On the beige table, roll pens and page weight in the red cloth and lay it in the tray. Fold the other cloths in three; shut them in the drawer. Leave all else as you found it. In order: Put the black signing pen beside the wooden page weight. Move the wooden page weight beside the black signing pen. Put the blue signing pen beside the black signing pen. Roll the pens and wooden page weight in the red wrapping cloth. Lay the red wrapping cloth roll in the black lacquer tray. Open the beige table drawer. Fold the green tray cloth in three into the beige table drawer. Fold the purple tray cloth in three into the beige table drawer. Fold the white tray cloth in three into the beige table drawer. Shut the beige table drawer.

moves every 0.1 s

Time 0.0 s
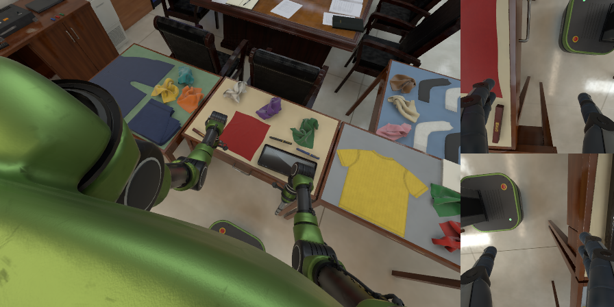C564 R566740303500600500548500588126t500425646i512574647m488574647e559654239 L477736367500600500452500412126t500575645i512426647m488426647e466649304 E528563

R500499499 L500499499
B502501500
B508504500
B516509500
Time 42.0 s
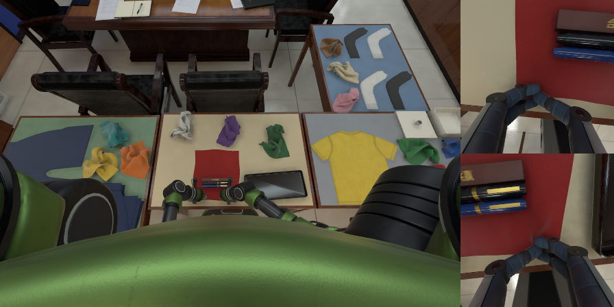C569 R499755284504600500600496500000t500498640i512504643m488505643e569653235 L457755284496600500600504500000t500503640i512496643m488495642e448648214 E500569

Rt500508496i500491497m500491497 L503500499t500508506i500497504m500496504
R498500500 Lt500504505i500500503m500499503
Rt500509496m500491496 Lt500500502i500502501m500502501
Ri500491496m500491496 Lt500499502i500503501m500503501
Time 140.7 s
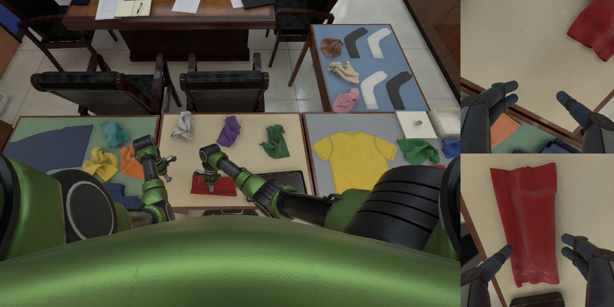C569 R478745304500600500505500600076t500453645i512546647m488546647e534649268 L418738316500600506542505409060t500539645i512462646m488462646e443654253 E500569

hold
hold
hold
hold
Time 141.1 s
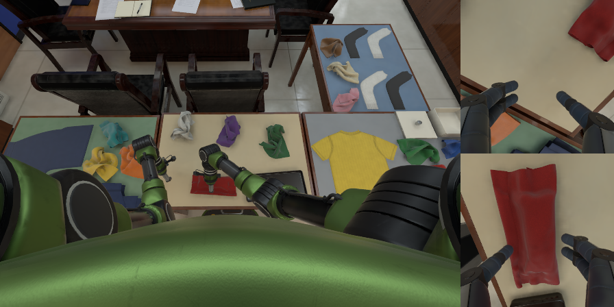C569 R477745305500600500505500600076t500453645i512546647m488546647e533649269 L417738316500600506543505410060t500539645i512462646m488462646e442654253 E500569

hold
R501500500
R501500500
hold
hold
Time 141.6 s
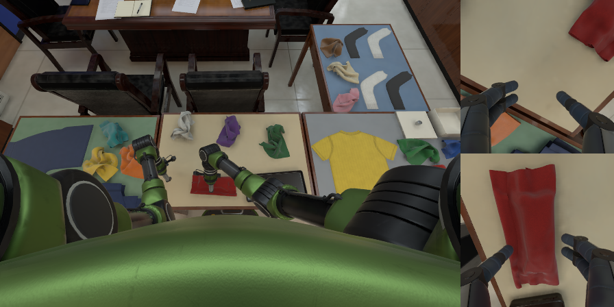C569 R477745305500600500505500600076t500453645i512546647m488546647e533649269 L417738316500600506543505410060t500539645i512462646m488462646e443654253 E500569

R501504502497500500500t500504500i500496500m500496500
R501507504494500500500t500505500i500495500m500495500
R501510506491500500500t500505500i500495500m500495500
R501510506490500500500i500498500m500498500
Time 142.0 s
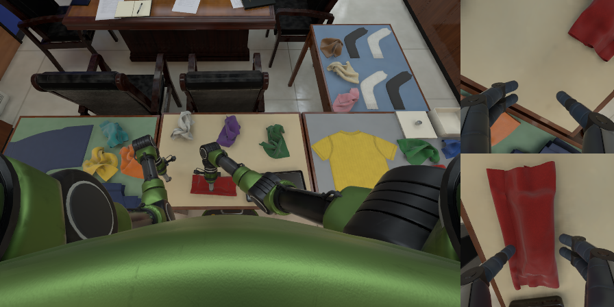C569 R477747306500600494505506600068t500457645i512542647m488542647e529647274 L417738316500600506543505410060t500539645i512462646m488462646e442654253 E500569

R501510505t500506500i500496500m500496500
R501510502496500500500t500502500i500498500m500498500
R501510499t500499500i500499500m500499500 L501499499
R501509498t500498500
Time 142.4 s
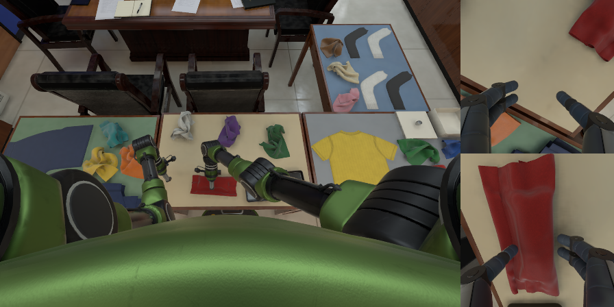C569 R478751307500599488505512599062t500460645i512540647m488540647e522641283 L417738316500600506543505410060t500539645i512462646m488462646e443654253 E500569

R501506499
R501503499
hold
hold
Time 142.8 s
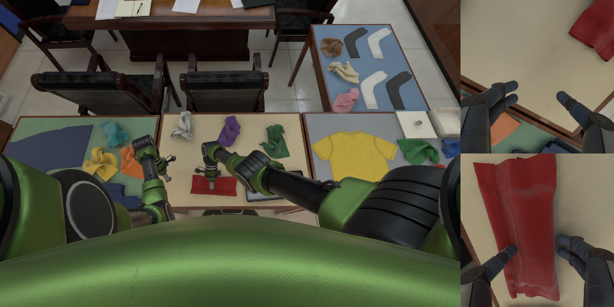C569 R477753307500599488505512599063t500459645i512539647m488539647e519637287 L417738316500600506543505410060t500539645i512462646m488462646e443654253 E500569

hold
Rt500508500i500492500m500492500
Rt500502500i500499500m500499500
Rt500505500i500496500m500496500
Rt500506499i500495499m500495499
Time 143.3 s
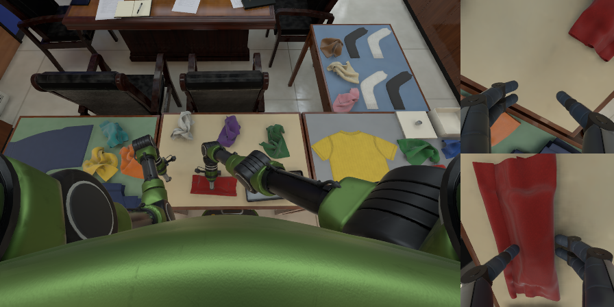C569 R477753307500599488505512599056t500463646i512536647m488536647e519637287 L417738316500600506543505410060t500539645i512462646m488462646e443654253 E500569

hold
Rt500505499i500495499m500495499
Rt500505500i500495500
Rm500496500
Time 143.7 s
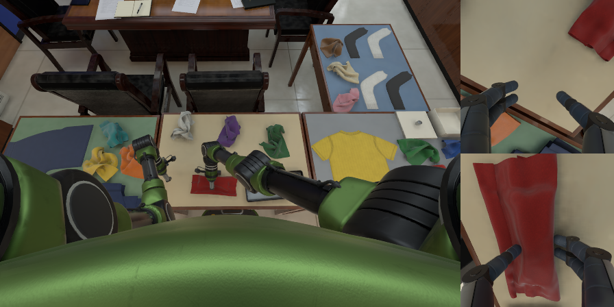C569 R477753307500599488505512599050t500467645i512533646m488533646e519637287 L417738316500600506543505410060t500539645i512462646m488462646e443654253 E500569

hold
Rt500505499m500495500
hold
hold
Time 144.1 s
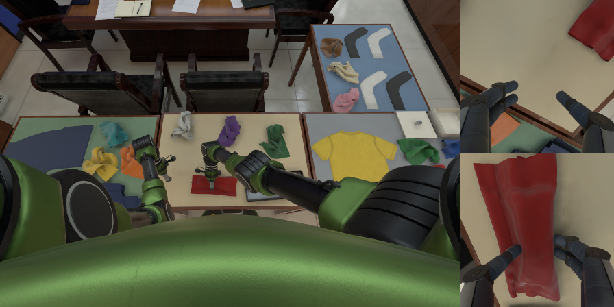C569 R477753307500599488505512599049t500467645i512533647m488533647e519637287 L417738316500600506543505410060t500539645i512462646m488462646e443654253 E500569

R501500490t500505499
R501500480500499500500
R502500472
R503499469500498500500i500495499
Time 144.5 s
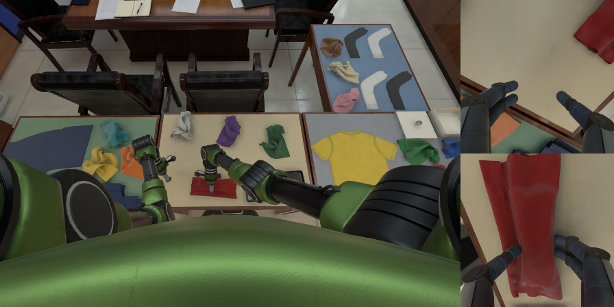C569 R477753302500599487504513599049t500467645i512533647m488533647e523642281 L417738316500600506543505410060t500539645i512462646m488462646e443654253 E500569

R503500468
R502500469500498501500
R501500469
R501500469
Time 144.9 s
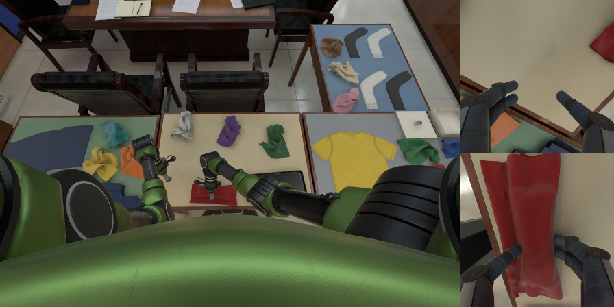C569 R478753292500599487502513599049t500467645i512533646m488533647e529648271 L417738316500600506543505410060t500539645i512462646m488462646e442654253 E500569

R501500469500499500500
R501500469500498500500
R502500469
R502500471500498501500
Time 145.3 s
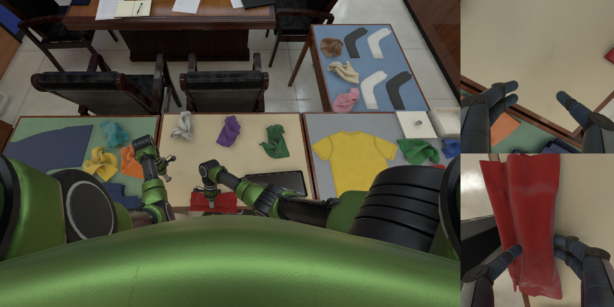C569 R478753282501599488501512599049t500467645i512533646m488533647e534650264 L417738316500600506543505410060t500539645i512462646m488462646e442654253 E500569

R502500479
R501500488
hold
hold
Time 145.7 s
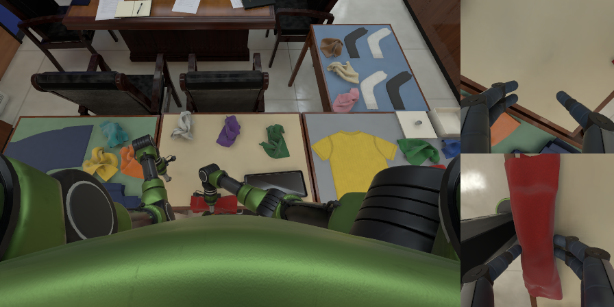C569 R478753279500599487500513599048t500467645i512532646m488533647e536652261 L417738316500600506543505410060t500539645i512462646m488462646e442654254 E500569

hold
hold
hold
hold
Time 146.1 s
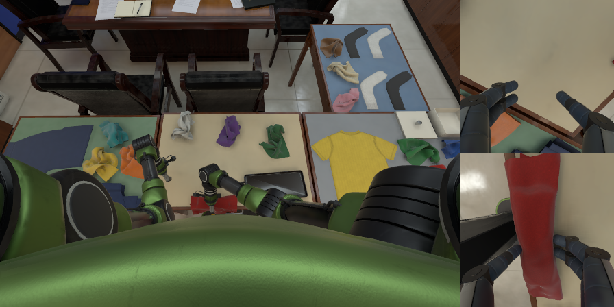C569 R478753279500599487500513599048t500467645i512532646m488533647e536652261 L417738316500600506543505410060t500539645i512462646m488462646e442654253 E500569

L501499499
hold
hold
hold
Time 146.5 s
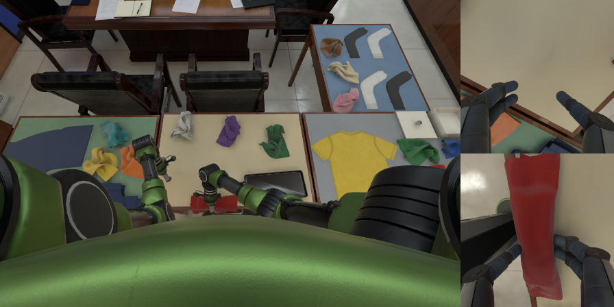C569 R478753279500599487500513599048t500467645i512532646m488533647e536652261 L417738316500600506543505410060t500539645i512462646m488462646e442654253 E500569

hold
hold
hold
hold
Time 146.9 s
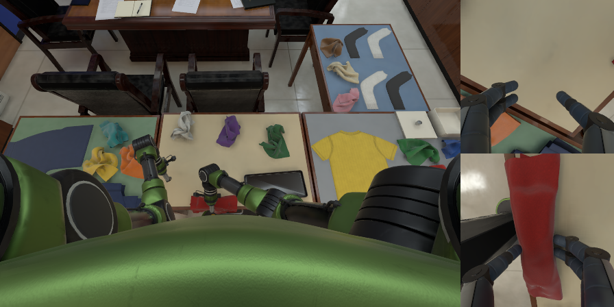C569 R478753279500599487500513599048t500467645i512532646m488533647e536652261 L417738316500600506543505410060t500539645i512462646m488462646e442654253 E500569

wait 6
Rt500504500i500496500
Rt500501500i500499500m500499500
Rt500498501i500502500m500502500
Rt500497501
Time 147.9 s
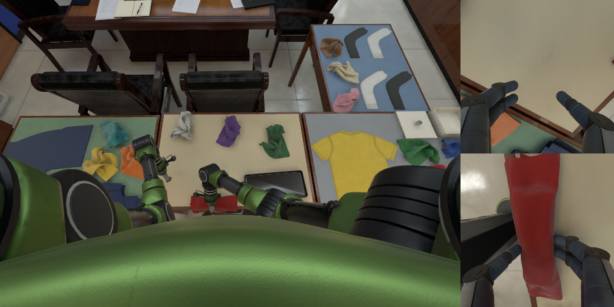C569 R478753279500599487500513599050t500466645i512533647m488533647e536652261 L417738316500600506543505410060t500539645i512462646m488462646e442654253 E500569

Ri500502500m500502500
Rt500498500
R501500499502500500500
R501501499504500500500
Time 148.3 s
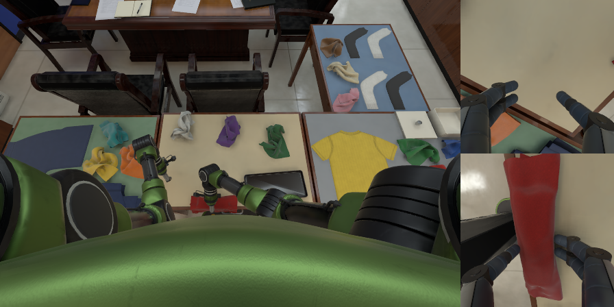C569 R478753279500599488500512599054t500464646i512535647m488535647e536652261 L417738316500600506543505410060t500539645i512462646m488462646e442654253 E500569

R501501499506500500500
R500501499507500500500
R500502499507500500500t500501500
R500502499507500500500
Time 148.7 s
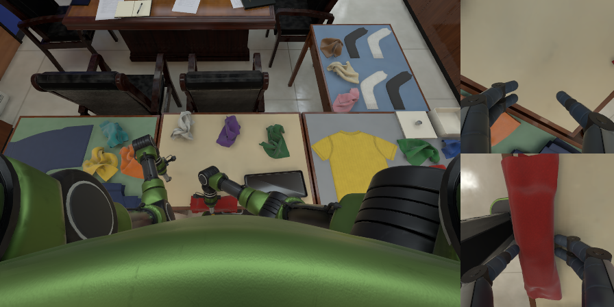C569 R478753279500600495500505600055t500463646i512535647m488535647e538652259 L417738316500600506543505410060t500539645i512462646m488462646e442654254 E500569

R501502499506500500500
R501501499
hold
Ri500499500m500499500
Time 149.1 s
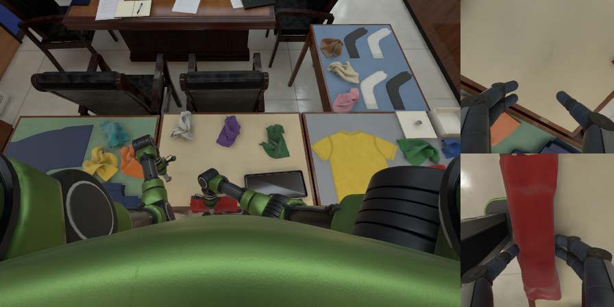C569 R478754279500600500500500600055t500463646i512535647m488535647e540653257 L417738316500600506543505410060t500539645i512462646m488462646e442654254 E500569

Rt500510500i500491500m500491500
Rt500512500i500488500m500488500
Rt500500499i500488500m500487500
Rt500504499i500497499m500497499
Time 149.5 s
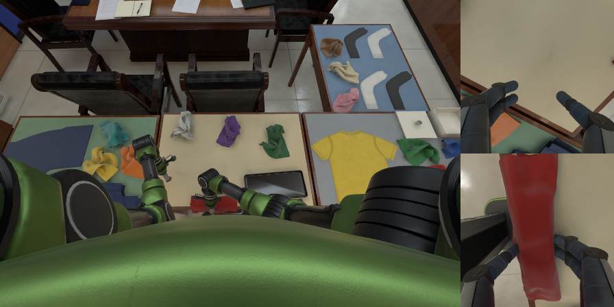C569 R478754279500600500500500600052t500463646i512531648m488532648e540653257 L417738316500600506543505410060t500539645i512462646m488462646e442654254 E500569

Rt500511498i500495498m500494498
Rt500517497i500493497m500492497
Rt500516497i500490498m500490498
Ri500490498
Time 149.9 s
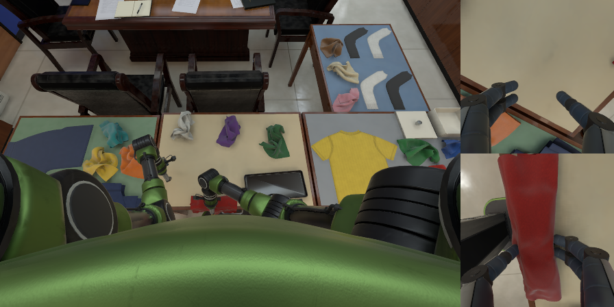C569 R478754279500600500500500600051t500464645i512532647m488533647e540653257 L417738316500600506543505410060t500539645i512462646m488462646e442654254 E500569

Rm500489498
hold
hold
hold
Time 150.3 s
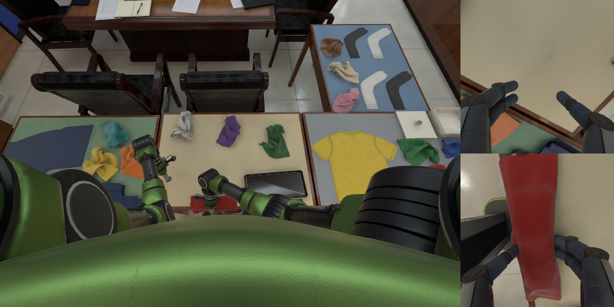C569 R478754279500600500500500600051t500465645i512532647m488533647e540653257 L417738316500600506543505410060t500539645i512462646m488462646e442654254 E500569

hold
R501498499
R501496499
R501495499
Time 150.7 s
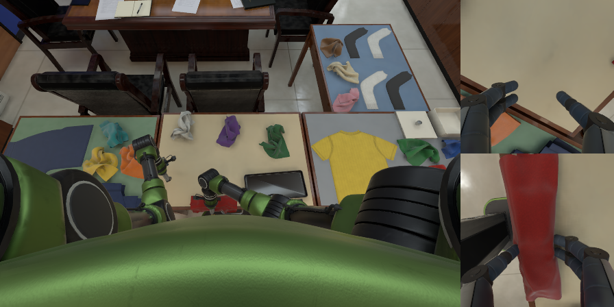C569 R478753279500600500500500600051t500465645i512532647m488533647e540653257 L417738316500600506543505410060t500539645i512462646m488462646e442654254 E500569

R500493499
R500490499
R500487499
R501485499
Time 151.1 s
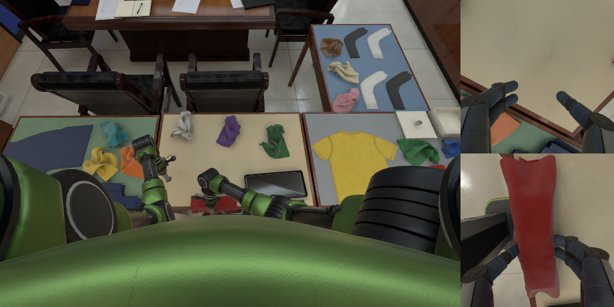C569 R478751278500600500500500600051t500465645i512532647m488533647e542653256 L417738316500600506543505410060t500539645i512462646m488462646e442654254 E500569

R501484499
R501483499
R501484498
R501488499
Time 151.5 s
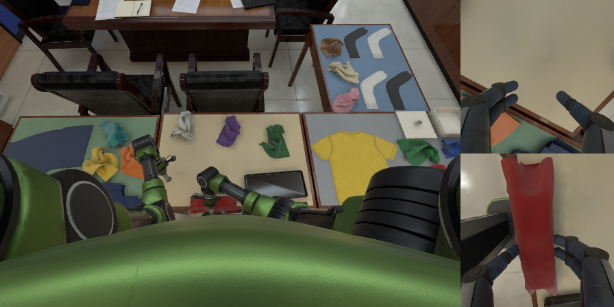C569 R478745278500600500500500600051t500465645i512532647m488533647e544654254 L417738316500600506543505410060t500539645i512462646m488462646e442654254 E500569

hold
hold
hold
hold
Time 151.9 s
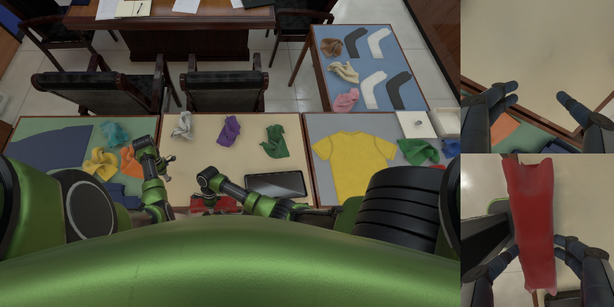C569 R478744278500600500500500600051t500465645i512532647m488533647e545654254 L417738316500600506543505410060t500539645i512462646m488462646e442654254 E500569

hold
hold
hold
hold
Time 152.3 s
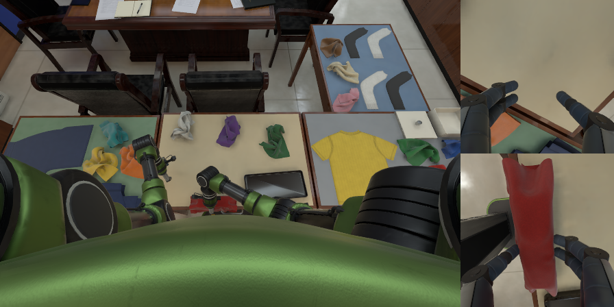C569 R478744278500600500500500600051t500465645i512532647m488533647e545654254 L417738316500600506543505410060t500539645i512462646m488462646e442654254 E500569

hold
hold
hold
hold
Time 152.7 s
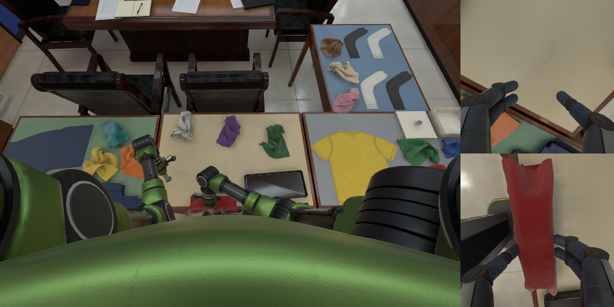C569 R478744278500600500500500600051t500465645i512532647m488533647e545654254 L417738316500600506543505410060t500539645i512462646m488462646e442654254 E500569

hold
hold
hold
hold
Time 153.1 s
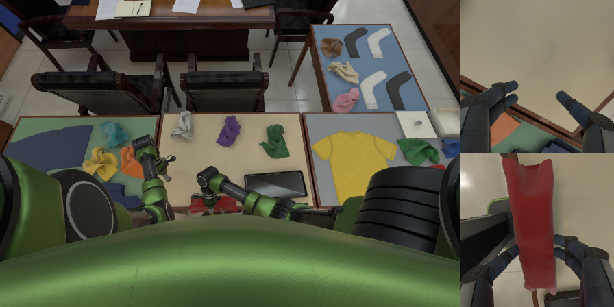C569 R478744278500600500500500600051t500465645i512532647m488533647e545654254 L417738316500600506543505410060t500539645i512462646m488462646e442654254 E500569

hold
hold
hold
hold
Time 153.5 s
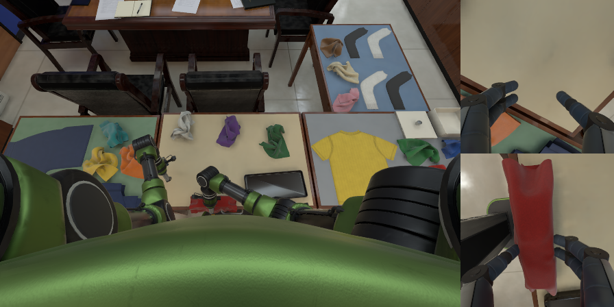C569 R478744278500600500500500600050t500465645i512532647m488533647e545654254 L417738316500600506543505410060t500539645i512462646m488462646e442654254 E500569

hold
hold
hold
hold
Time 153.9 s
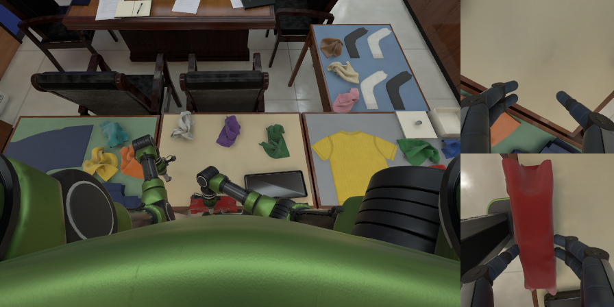C569 R478744278500600500500500600050t500465645i512532647m488533647e545654254 L417738316500600506543505410060t500539645i512462646m488462646e442654254 E500569

hold
hold
hold
hold
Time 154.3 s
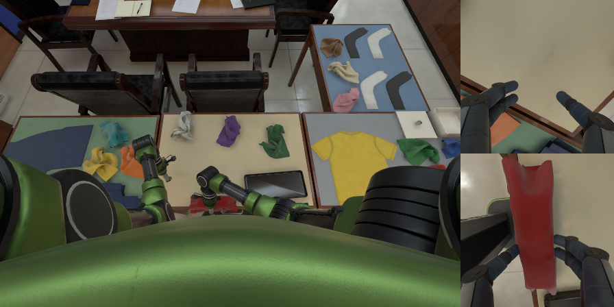C569 R478744278500600500500500600050t500465645i512532647m488533647e545654254 L417738316500600506543505410060t500539645i512462646m488462646e442654254 E500569

hold
hold
hold
hold
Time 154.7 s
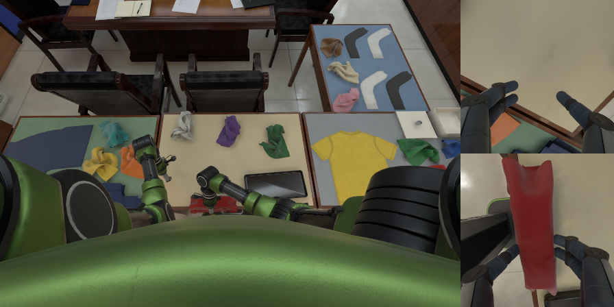C569 R478744278500600500500500600050t500465645i512532647m488533647e545654254 L417738316500600506543505410060t500539645i512462646m488462646e442654254 E500569

hold
hold
hold
hold
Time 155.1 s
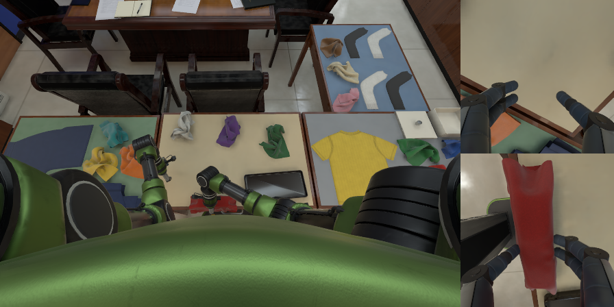C569 R478744278500600500500500600050t500465645i512532647m488533647e545654254 L417738316500600506543505410060t500539645i512462646m488462646e442654254 E500569

hold
hold
hold
R502495504502500500500
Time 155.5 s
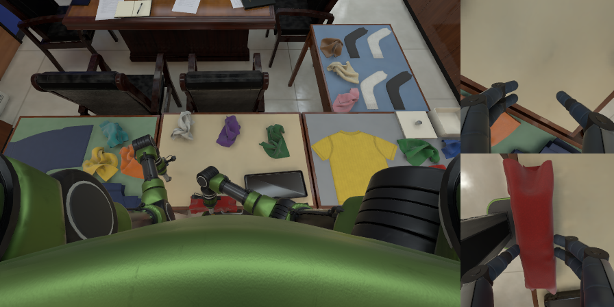C569 R478744278500600500500500600050t500465645i512532647m488533647e545654254 L417738316500600506543505410060t500539645i512462646m488462646e442654254 E500569

R504490509504500500500
R506486513506500500500
R508485514506500500500
R510486516506500500500t500512498i500491498m500490498
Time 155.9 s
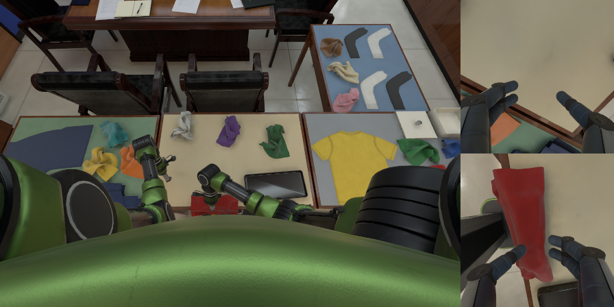C569 R480740283500600506500494600031t500476643i512524645m488524646e547654253 L417738316500600506543505410060t500539645i512462646m488462646e442654254 E500569

R512487517506500500500t500508499i500493499m500493499
R516490520t500506499i500494499m500494499
R516493518t500500503i500499502m500498502
R512497512t500499503i500499502m500499502
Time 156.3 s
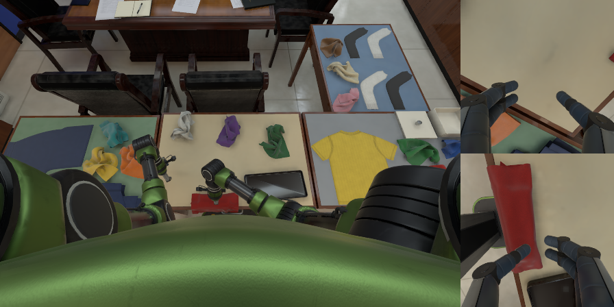C569 R484737289500600510500490600023t500480644i512520646m488519646e550654251 L417738316500600506543505410060t500539645i512462646m488462646e442654254 E500569

R507499505t500497502i500502501m500502501
Rt500503499i500497499m500497499
Rt500501500i500499500m500499500
Rt500505499i500497500m500496499
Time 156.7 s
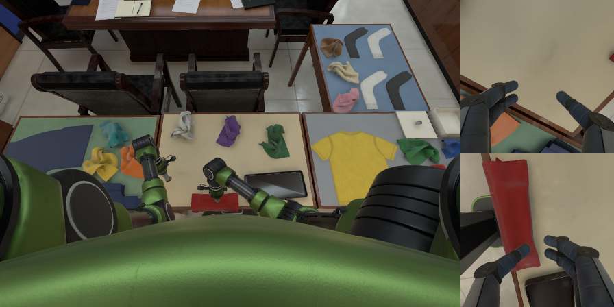C569 R485737290500599510500490599021t500481645i512519646m488518646e550654251 L417738316500600506543505410060t500539645i512462646m488462646e442654254 E500569

Rt500507498i500495499m500494499
Rt500510497i500493498m500492498
Rt500497501i500501501m500502501
hold
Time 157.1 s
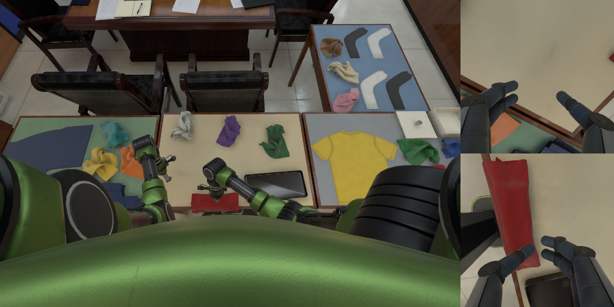C569 R485737290500599510500490599012t500486644i512515646m488514646e550654251 L417738316500600506543505410060t500539645i512462646m488462646e442654254 E500569

hold
hold
hold
hold
R506501497499500500500t500495500i500504500m500505500 L510501490500504500500t500504500i500496500m500496500
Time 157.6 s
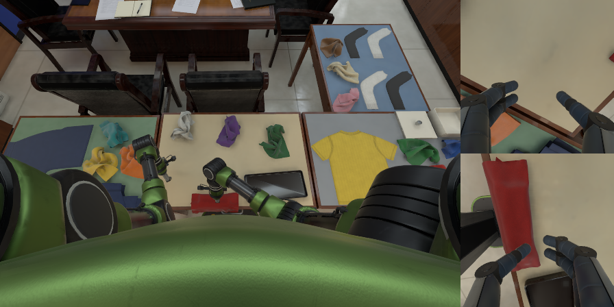C569 R485737290500599510500490599019t500481645i512518647m488518647e550654251 L417738316500600506543505410060t500539645i512462646m488462646e442654254 E500569

R511502495t500487500i500513500m500513500 L520502480500508500500t500507500i500493500m500493500
R515503493498500500500t500480500i500520500m500520500 L528503471499511501500
R517503492498500500500t500477500i500524500m500524500 L531503469499512501500
R517503492498500500500 L531503468499512501500
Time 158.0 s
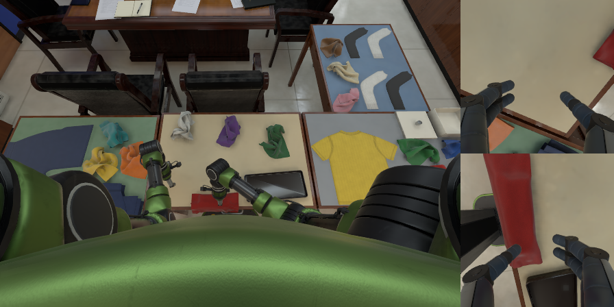C569 R489738288500600508500492600057t500462646i512536647m488536647e553655249 L424739309500600505533505406073t500546645i512456647m488456646e446655245 E500569

R518504492498500500500 L531503469499512500500
R517504492498500500500 L531503469499512500500
R516504492498500500500m500501500 L531504469499512500500
R516505492498500500500 L530504469500512500500
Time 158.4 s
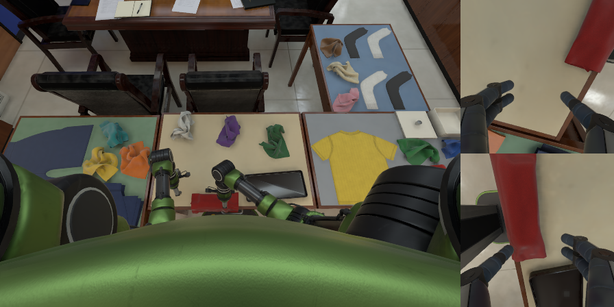C569 R494739286500600506500494600075t500454645i512546647m488546647e556655247 L435740299500600504520504402073t500546645i512455646m488456646e447654235 E500569

R516505493498500500500 L529505470500512500500
R515507493498500500500 L527506473499510500500
R514508493498500500500 L525507475498508500500
R512510494498500500500 L523508478498506500500
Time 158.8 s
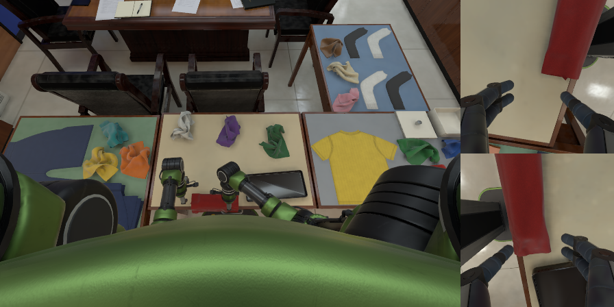C569 R499741284500600503499497600075t500453645i512546647m488546647e558655245 L443742290500600503508503400073t500546645i512455646m488455646e446652227 E500569

R511511495498501500500 L522509479498505500500
R511512496498500500500 L521509480498505499500
R510511496498500500500 L519509481498505499500
R508508497 L514506486
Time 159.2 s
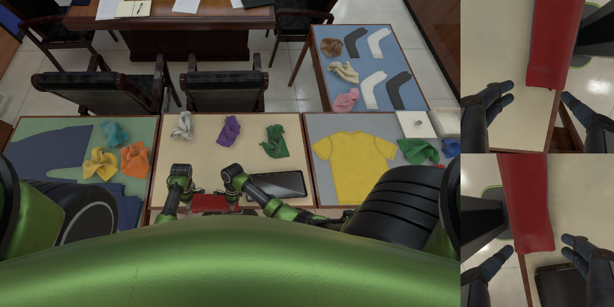C569 R503745283500600501500499600075t500453645i512546647m488546647e559655244 L451745284500600501502501400073t500546645i512455646m488456646e442652224 E500569

hold
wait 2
R500500499
hold
hold
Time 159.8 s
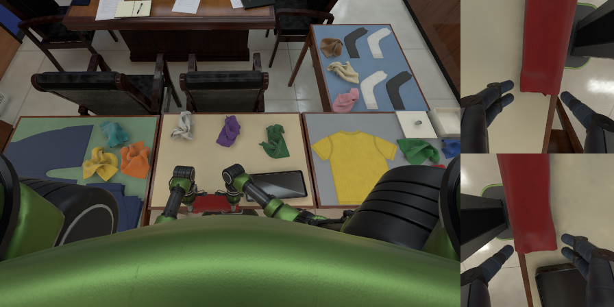C569 R504746282500600500500500600075t500453645i512546647m488546647e559655244 L452746282500600500500500400073t500546645i512455646m488456646e441651223 E500569

hold
R502505500 L502505499
R503511500 L503511499
R504516500 L503516500
R503516501 L503517500
